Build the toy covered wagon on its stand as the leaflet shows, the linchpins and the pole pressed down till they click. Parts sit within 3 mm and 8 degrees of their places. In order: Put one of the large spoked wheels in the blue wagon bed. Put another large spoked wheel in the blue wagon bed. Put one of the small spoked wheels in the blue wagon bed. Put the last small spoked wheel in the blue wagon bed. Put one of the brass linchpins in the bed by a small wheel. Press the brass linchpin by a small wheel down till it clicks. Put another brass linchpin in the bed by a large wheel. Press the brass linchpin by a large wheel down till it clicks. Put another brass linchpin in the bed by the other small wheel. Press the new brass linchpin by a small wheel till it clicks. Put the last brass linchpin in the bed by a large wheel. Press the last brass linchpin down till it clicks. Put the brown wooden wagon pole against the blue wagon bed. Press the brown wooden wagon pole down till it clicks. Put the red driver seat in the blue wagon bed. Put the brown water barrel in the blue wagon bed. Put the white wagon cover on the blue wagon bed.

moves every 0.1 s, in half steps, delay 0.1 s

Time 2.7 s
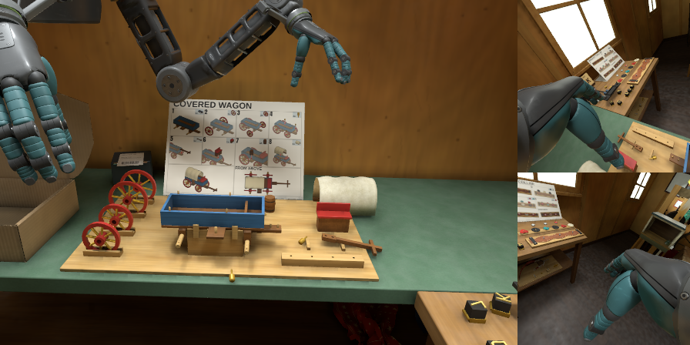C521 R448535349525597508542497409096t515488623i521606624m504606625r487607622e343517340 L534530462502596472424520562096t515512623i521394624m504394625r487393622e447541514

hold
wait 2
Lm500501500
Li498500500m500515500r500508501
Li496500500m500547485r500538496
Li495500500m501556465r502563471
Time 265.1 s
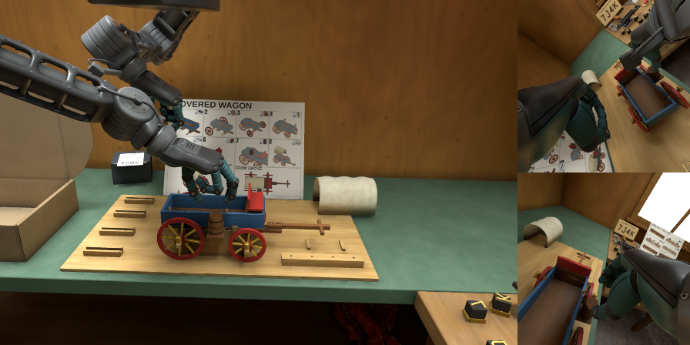C521 R482582417520597516597482486043t515518625i524576626m506575625r490541566e383493372 L450562455500598518400500502000t516460606i520449607m507456568r490459560e426518539

Rt499486501i500517498m500510500r500500506 Li500502499
Rt499468497i499535493m499526498r498509529
Rt499455488i497544486m498543490r497547548
Rt499462484i497538483m498540486r494576537
Rt499475485r498580510
Rt500489491m499514491r502547494
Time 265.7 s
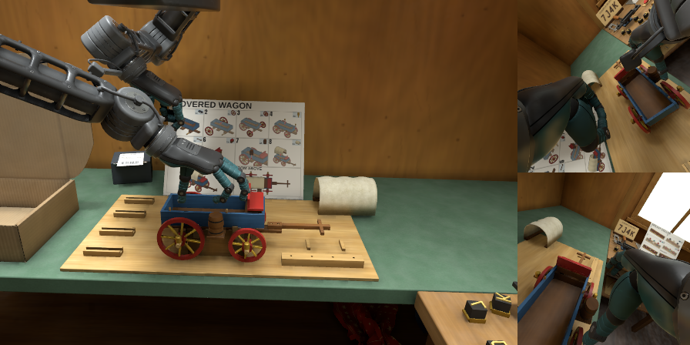C521 R482582417520597516597482486096t514471614i521624611m505620615r485595616e383493372 L450562455500598518400499502000t516460606i520449607m507456568r490459560e426518539

Rt501495495m499508495r503521491
Rr502508495
R510496502499496498500t501507506i500487510m500489509r500491508
R528492507497490500500t500512509m500488510
R553488512494480502500t500512509i500488509m500488509
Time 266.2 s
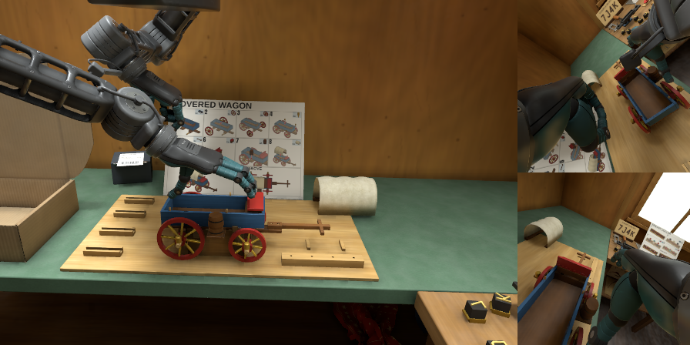C521 R484581418520597515598482488096t515467610i521624612m504625614r487625610e385495369 L450562455500598518400499502000t516460606i520449607m507456568r490459560e426517539

R574486518491472502500t500508505
R584484522490466504500t500498499i500499500m500500499
R585482527490462504500t500494496i500499500m500499500
R582484529489462502500t500498498
R580486534490462501500t500502501i500500501m500499501
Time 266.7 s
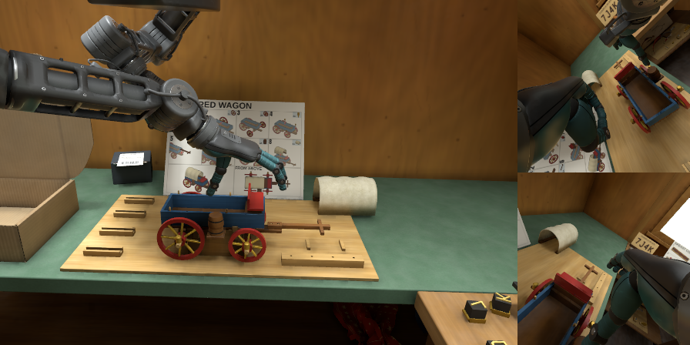C521 R503578423513598512597485517096t515472614i521616618m504617618r487617616e411511352 L450562455500598518400500502000t516460606i520449607m507456568r490459560e426518539

R577490542491462502500 Li500501500
R574494544490462501500t500503502i500502499
R569496548492464499500t500505502i500497501m500498501
R566498554490464498500t500500501i500499500m500500501
R564498555490462498500t501500500
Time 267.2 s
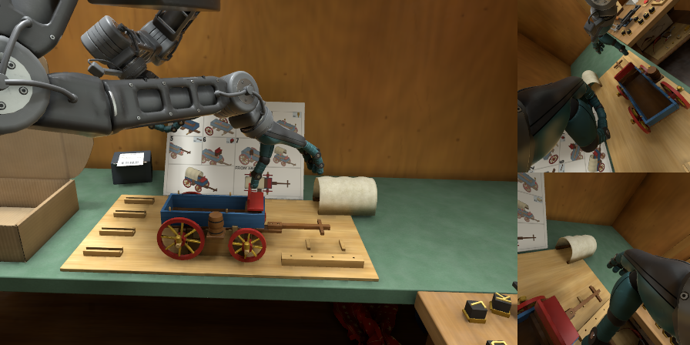C521 R521576435509599507586489550096t515478617i521615618m504616620r487617616e439524352 L450562455500598518400500502000t516460606i520449608m507456568r490459560e426518539

R563500557490462498500t500499500i500501500m500501500
R563500554490464498500
R562500555492464497500
R562500555490462495500
R560502556490462495500
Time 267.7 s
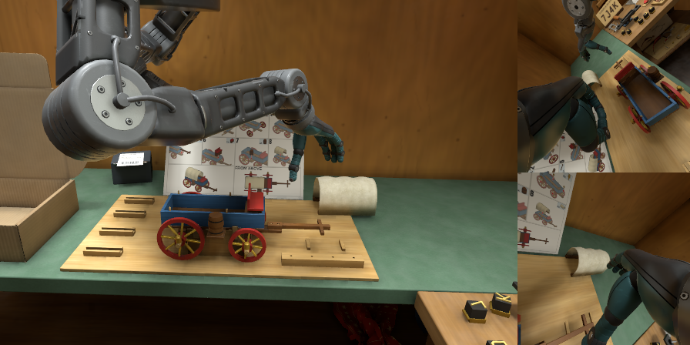C521 R537576449511599501564492577096t515478618i521616618m504616620r487617616e465528359 L450562455500598518400500502000t516460606i520449608m507456568r490459560e426518539

R557508559492462494500
R553516563492464494500
R550524566493464492500
R546532571493462492500
R542540575493462492500
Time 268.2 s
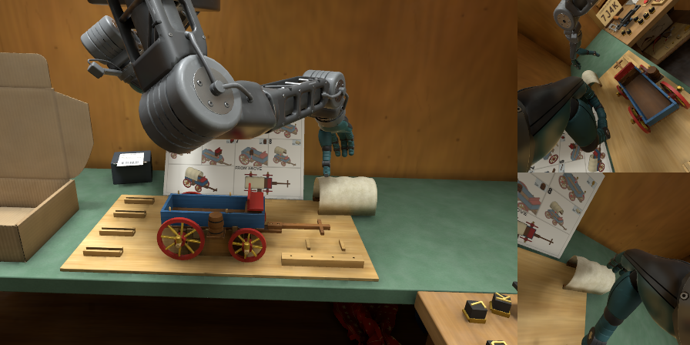C521 R552580465517599498534496594096t515478617i521616618m504616620r487617616e488526372 L450562455500598518400500502000t516460606i520449608m507456568r490459560e426518539

R537548579492462491500
R535554579495464491500
R532556576495466491500
R525554558496474493500 Li500502499
R514550531496484495500
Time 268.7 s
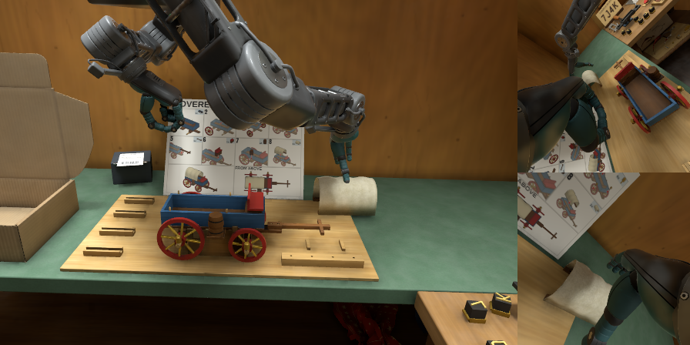C521 R562593486524597499502500600096t515478617i521616618m504616620r487617616e502522394 L450562455500598518400500502000t516460606i520449608m507456568r490459560e426518539

R504540507499494498500
hold
hold
hold
hold
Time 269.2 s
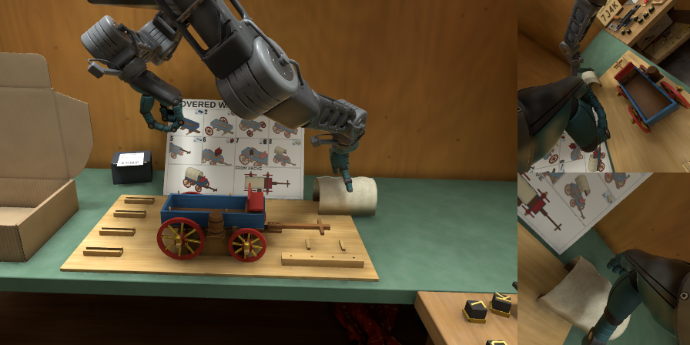C521 R563599488525597500498501600096t515478617i521616618m504616620r487617616e502522397 L450562455500598518400500502000t516460606i519449607m507456568r490459560e426517539

R497518505501500502500e507496508
R495534510505500503500e510492518
R499540508e505496524
R504540502
R503540500
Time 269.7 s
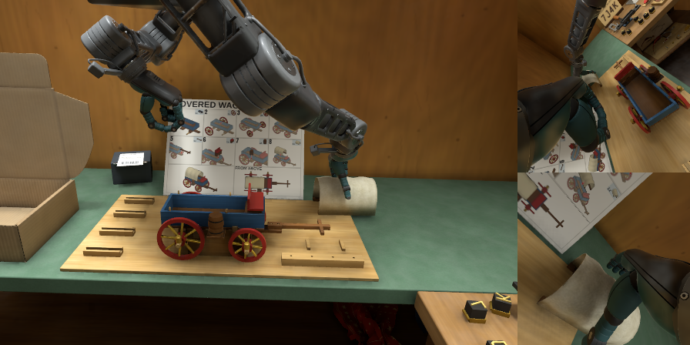C521 R562607490524597502498498600096t515478617i521616618m504616620r487617616e503522402 L450562455500598518400500502000t516460606i519449607m507456568r490459560e426518539

R504532499
R503520500
hold
hold
Rt500505503i500495503m500494503r500494504
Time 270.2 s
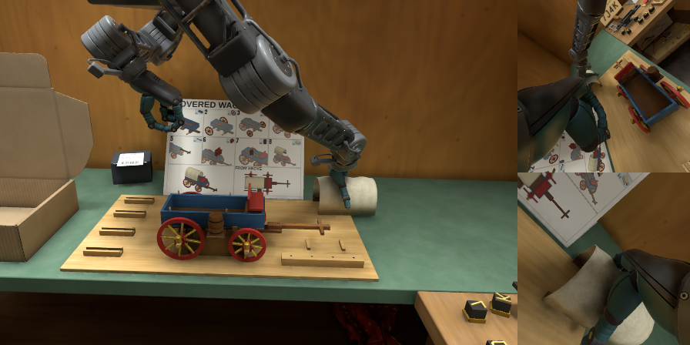C521 R563611490524597502498498600096t515478617i521616618m504616620r487617616e502522406 L450562455500598518400499502000t516460606i519449607m507456568r490459560e426518539

Li501501499
Ri500494503m500494503r500493504
Rt500506503i500495503m500495503r500493503
Rt500506503i500495503m500496503r500493502
Rm500495502r500494501
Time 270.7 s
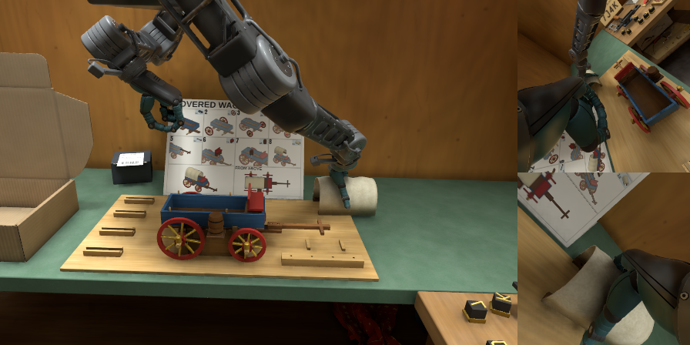C521 R563611490524597502498498600096t514484621i521610622m504608625r487607621e502522406 L450562455500598518400499502000t516460606i520449607m507456568r490459560e426518539

Rt501500500i500498501m500495501r500495500
Ri500497501m500494500r500495500
Rr500501500
Rm500495500
Rm500495500
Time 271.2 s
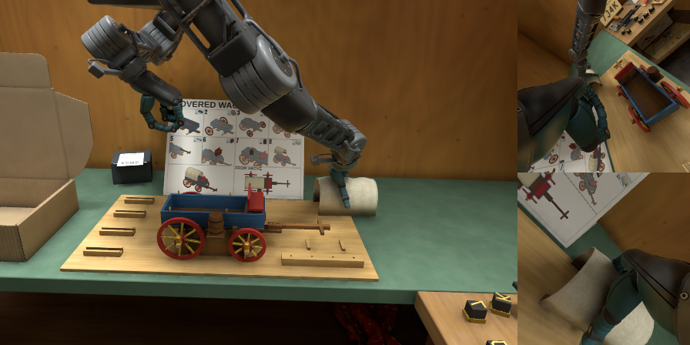C521 R563611490524597503498498600096t515482621i521609623m504601625r487605622e502522406 L450562455500598518400500502000t516460606i520449607m507456568r490459560e426518539

Rt500507502i500496501m500499500r500499500
Rt500513504i500492503m500498501
Rt499518505i500489504m500496501
Rt499518505i500488504m500494501r500498501 Li500502499
Rt500519505i500490503m500494500r500498501
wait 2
R499498498 L500494500
R499486498e500482503 L500482500e500482500
R502468499e501462504 L500466500e500464500
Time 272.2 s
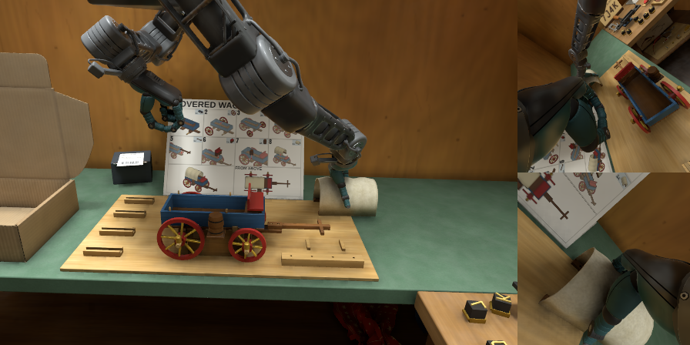C521 R563610490524597502498498600096t514484621i521606624m504601625r487602622e502521405 L451561455500598518400500502000t516460606i520449607m507456568r490459560e426517539

R501452502e501452502 L500452500e500452500
R500446500e500454494 L500448500e499454498
R499448498t502515503i500494501m500489500e500454494 L499450498e499454498
R500460500t502518504i500493502m500489500e498454504 L500460500e500456500
R501476502e499466511 L501476502e501466502
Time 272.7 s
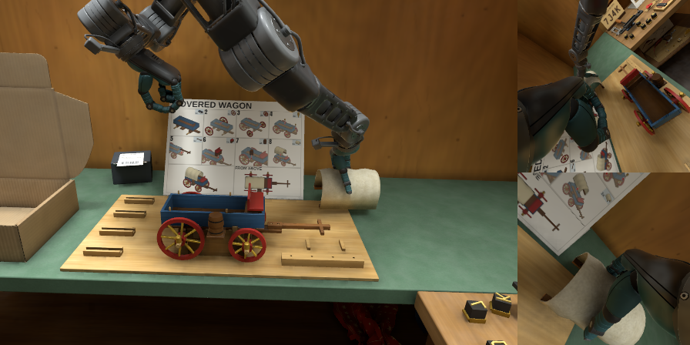C521 R563598489524597502498498600096t516488623i521601626m504599625r487601623e502509405 L450549455500598517400499502000t516460606i520449607m507456568r490459560e426504539

hold
Rt499517504i500494501 L500500500
R499500498t499509501i500494500
Rt499506500
R500500500 L500500500
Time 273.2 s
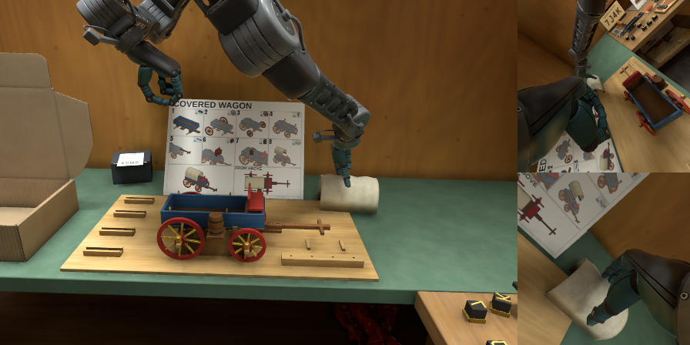C521 R563596490524597502498498600067t516508627i521591627m504590625r487601623e502507406 L450547455500598518400500502000t516460606i520449607m507456568r490459560e426502539

Rt500503500i500498500m500499500
Rt500502499i500497499m500498499
hold
Rt500502499m500498500
Rt500503499i500497500m500496501
Rt500504499i500495500m500495501
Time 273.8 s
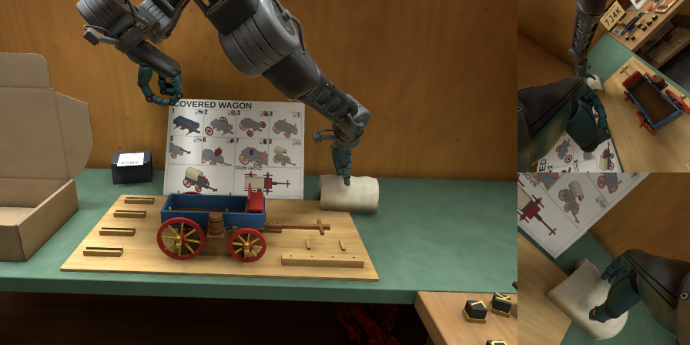C521 R563596490524597502498498600059t516514626i521587626m504587625r487601623e502507406 L450547455500598518400499502000t516460606i520449607m507456568r490459560e426502539

Rt500504499i500494500m500495500
Rt500501499i500495499m500495499r500501499
Rt500502499i500494499m500492500
Ri500495499m500492500 Li500501499
Rt500503499i500495499m500493500r500499500
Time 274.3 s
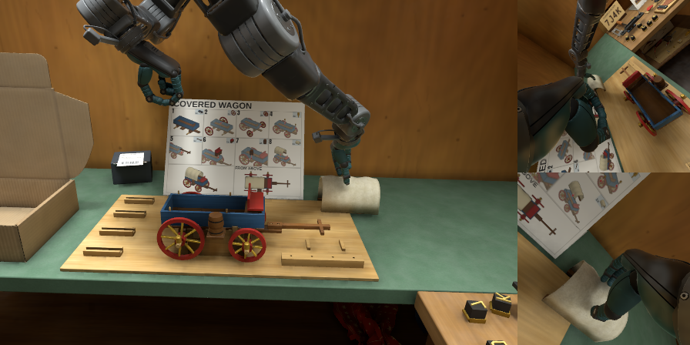C521 R563596490524597502498498600046t516518625i521579626m504578625r487602622e502507406 L450547455500598518400499502000t516460606i520449607m507456568r490459560e426502539

Rt500503499i500495499m500495499
Rt500504499i500495500m500496500 Li500501500
Ri500496500m500496500
hold
hold
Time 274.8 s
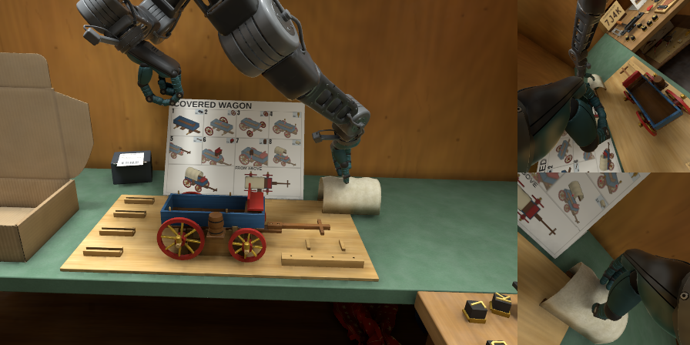C521 R563596490524597502498498600034t516523623i521574625m504569625r487601622e502507406 L450547455500598518400499502000t516460606i520449607m507456568r490459560e426502539

hold
hold
Li500502499
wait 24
Li501501499
hold
hold
hold
hold
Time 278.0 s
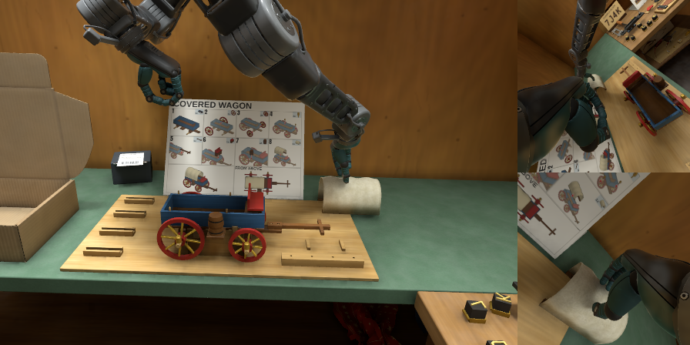C521 R563596490524597502498498600033t516523623i521574625m504569625r487601622e502507406 L451547455500598518400499502000t517460606i520449607m507456568r490459560e426502539

hold
hold
hold
hold
hold
hold
hold
hold
hold
hold
hold
hold
Li499502499
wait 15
Li501501500
hold
hold
hold
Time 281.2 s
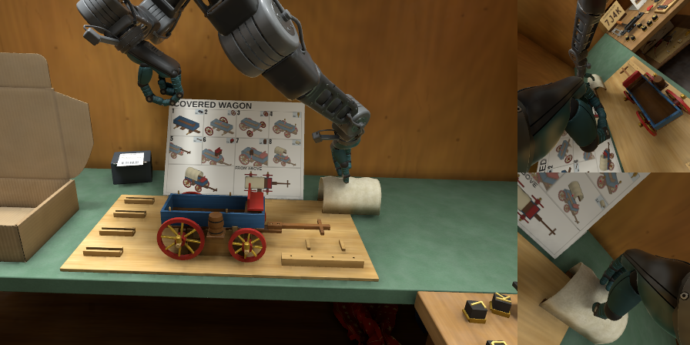C521 R563596490524597502498498600033t516523623i521574625m504569625r487601622e502507406 L451547455500598518400499502000t517460606i520449608m507456568r490459560e426502539

hold
Li500502499
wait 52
Li500501499
hold
hold
hold
hold
hold
hold
hold
hold
hold
hold
hold
hold
hold
hold
hold
hold
Li500502499
hold
hold
hold
hold
hold
hold
hold
hold
hold
hold
hold
hold
hold
hold
hold
hold
hold
Li500501499
hold
hold
hold
hold
hold
hold
hold
hold
hold
hold
hold
hold
hold
hold
hold
hold
hold
hold
hold
hold
hold
hold
hold
hold
hold
hold
hold
hold
hold
hold
hold
hold
hold
hold
hold
hold
hold
hold
hold
hold
hold
hold
hold
hold
hold
hold
hold
hold
hold
hold
Li500502500
hold
hold
hold
hold
hold
hold
hold
hold
hold
hold
hold
hold
hold
hold
hold
hold
hold
hold
hold
hold
hold
hold
Li501501499
hold
hold
hold
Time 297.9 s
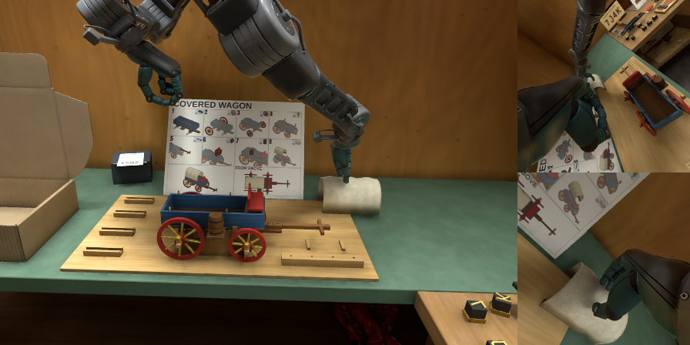C521 R563596490524597502498498600033t516523623i521574625m504569625r487601622e502507406 L451547455500598518400499502000t517460606i520449607m507456568r490459560e426502539

hold
hold
hold
hold
hold
Li500502499
hold
hold
hold
hold
hold
hold
hold
hold
hold
hold
hold
hold
hold
Li500501499
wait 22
Li500502499
hold
hold
hold
hold
hold
hold
hold
R500498500m500501500r500499500
R500492500t499497500i500501500m500504500r500493501
R501490502t499485501i500513501m500517501r500493500
R504490502t499468501i500529501m500533501r500504500
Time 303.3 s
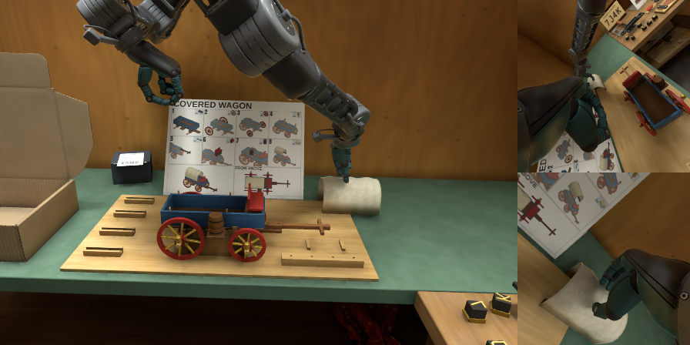C521 R563595490524597502498498600036t516522623i521574625m504571625r487598622e502507405 L450547455500598518400499502000t517460606i520449607m507456568r490459560e426502539

R504492505t500462496i500538494m500541495r500520494
R505494503t500466492i500531490m500535491r500524491
R504496505t501478490i500518490m500520491
R505498503t500489494i501511493m500509495r500508495
R505498503t499496497i501505496
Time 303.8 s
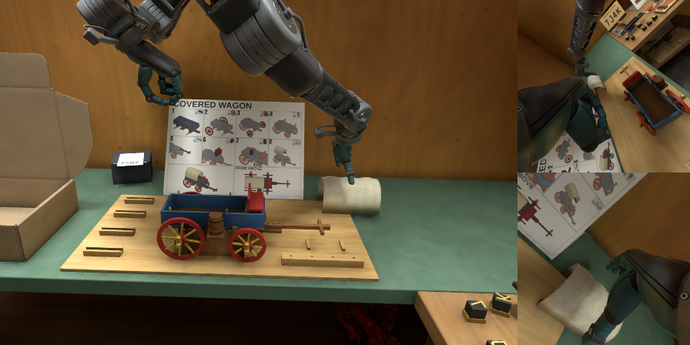C521 R564594491524597502498498600096t516476617i521616618m504619618r487619614e503506406 L450547455500598518400500502000t517460606i520449607m507456568r490459560e426502539

R505500503t499499499
R505500503
R505498503
R505498503
hold
